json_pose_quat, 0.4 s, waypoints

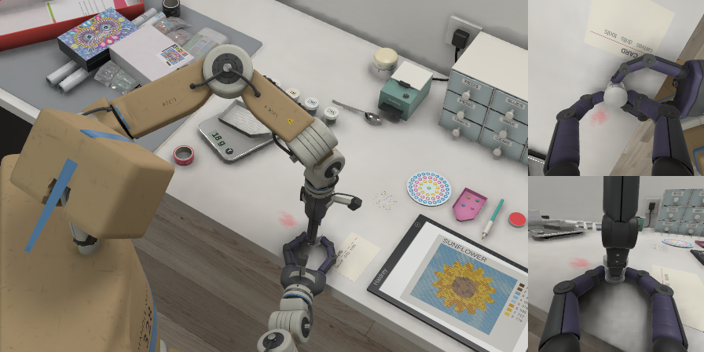R 469 213 11, 42 90 -11, 91 -42 0, 23, tips 0 -22 146, 0 18 144. L 470 219 35, 0 0 -100, -42 -91 0, 28, tips 0 22 145, 0 -23 145. Camera 151 -802 1501, 13 62 -77, 98 -19 1
{"right": {"position": [0.469, 0.213, 0.011], "rotation": [0.357, -0.627, -0.401, -0.564], "gripper": 0.023, "thumb": [0.000, -0.022, 0.146], "index": [0.000, 0.018, 0.144]}, "left": {"position": [0.470, 0.219, 0.035], "rotation": [0.000, 0.977, -0.214, -0.001], "gripper": 0.028, "thumb": [0.000, 0.022, 0.145], "index": [0.000, -0.023, 0.145]}}

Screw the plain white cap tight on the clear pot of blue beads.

{"right": {"position": [0.467, 0.213, 0.006], "rotation": [0.358, -0.629, -0.404, -0.559], "gripper": 0.008, "thumb": [0.000, 0.004, 0.134], "index": [0.000, -0.015, 0.127]}, "left": {"position": [0.469, 0.220, 0.025], "rotation": [-0.002, 0.974, -0.228, -0.004], "gripper": 0.013, "thumb": [0.000, -0.003, 0.135], "index": [0.000, 0.014, 0.128]}}
